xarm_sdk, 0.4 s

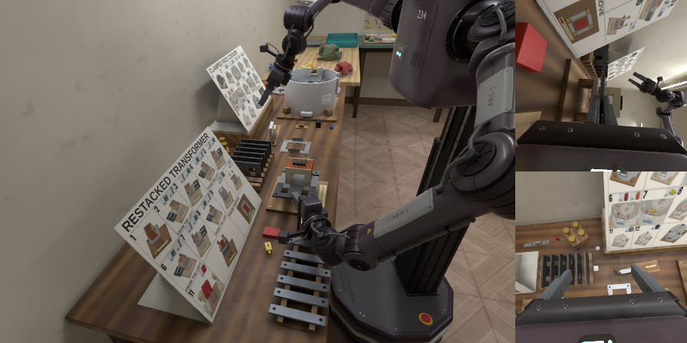R 500 -271 245, 48 -13 -87, -27 -96 0, 110. L 434 143 93, 25 -96 -12, -3 -13 99, 6. Base. Camera 514 775 629, 3 -82 -57, -100 0 -6
right.set_servo_cartesian([500.1, -271.0, 245.1, -179.8, -30.1, -15.9])
right.set_gripper_position(850)
left.set_servo_cartesian([434.2, 143.4, 92.8, 96.6, -3.6, 14.3])
left.set_gripper_position(45)
base.move(0.0, 0.0, 0.0)

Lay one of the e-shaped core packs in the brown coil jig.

right.set_servo_cartesian([500.1, -271.3, 245.1, -179.7, -30.1, -15.9])
left.set_servo_cartesian([433.0, 136.1, 89.0, 96.1, -3.5, 14.4])
left.set_gripper_position(4)
base.move(0.1, 0.1, 0.0)
